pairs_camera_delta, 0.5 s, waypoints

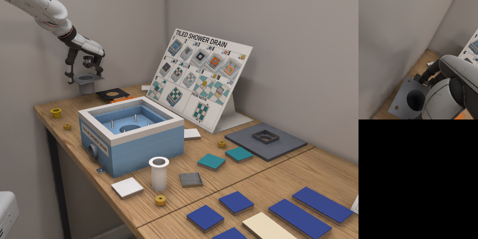R -361 -169 1314, -14 83 54, 73 -28 63, 68, tips 21 5 177, 21 125 178, 9 64 90, -14 60 80, -31 59 72. Base. Camera 492, 1 -91 -41

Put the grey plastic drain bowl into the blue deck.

position x=+57 y=+2 z=-108 rotation rx=-0.1 ry=+1.6 rz=+0.6 grip=-15 thumb thumb_x=+1 thumb_y=+15 thumb_z=+0 index index_x=+1 index_y=-14 index_z=+0 middle middle_x=+0 middle_y=+0 middle_z=-1 ring ring_x=-1 ring_y=+1 ring_z=-1 little little_x=+1 little_y=+0 little_z=+0 | base forward=+0 left=+0 turn_left=+0.0
